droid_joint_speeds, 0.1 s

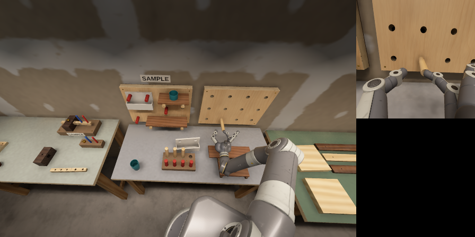R joints 13 92 21 98 -3 -104 101, 696 184 154, 91 41 2, 41 -91 0, 40, tips 0 -33 176, 30 122 159, 0 30 177, -30 122 159. Torso joints 950. Base. Head 28 50. Camera 7 193 1045, 57 30 -77, 47 -88 0

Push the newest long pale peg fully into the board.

[-0.12, 0.01, 0.02, -0.23, 0.01, 0.21, -0.01, 0.73, 0.000, 0.000, 0.000, 0.000, 0.000, 0.000, 0.000, 0.000, 0.000, 0.000, 0.000, 0.000, 0.000, 0.000, 0.000, 0.00, 0.00, 0.00]
